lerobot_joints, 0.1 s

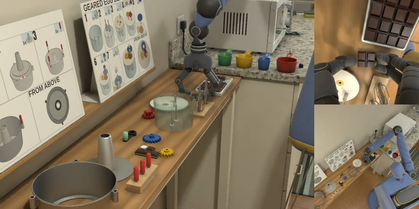R joints 127 3 -120 116 -51 22 -11, 582 132 13, 0 -1 -100, -85 -53 0, 47, tips 0 -36 158, 15 34 160, -15 34 160. Torso joints 556. Base. Camera -509 1444 638, 66 -66 -36, -71 -71 0
{"j1.pos": 126.9, "j2.pos": 2.9, "j3.pos": -119.7, "j4.pos": 115.9, "j5.pos": -50.8, "j6.pos": 22.0, "j7.pos": -10.8, "grip.pos": 31, "thumb_x.pos": 0.0, "thumb_y.pos": -35.7, "thumb_z.pos": 158.5, "index_x.pos": 15.2, "index_y.pos": 33.9, "index_z.pos": 160.3, "middle_x.pos": -15.2, "middle_y.pos": 34.0, "middle_z.pos": 160.2, "t1.pos": 556.1, "forward.pos": 0.0, "left.pos": 0.0, "turn_left.pos": 0.0}

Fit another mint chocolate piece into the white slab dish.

{"j1.pos": 126.7, "j2.pos": 2.8, "j3.pos": -119.7, "j4.pos": 116.0, "j5.pos": -50.8, "j6.pos": 21.6, "j7.pos": -10.8, "grip.pos": 31, "thumb_x.pos": 0.0, "thumb_y.pos": -35.6, "thumb_z.pos": 158.9, "index_x.pos": 15.2, "index_y.pos": 33.5, "index_z.pos": 160.2, "middle_x.pos": -15.2, "middle_y.pos": 34.1, "middle_z.pos": 160.1, "t1.pos": 556.2, "forward.pos": 0.0, "left.pos": 0.0, "turn_left.pos": 0.0}
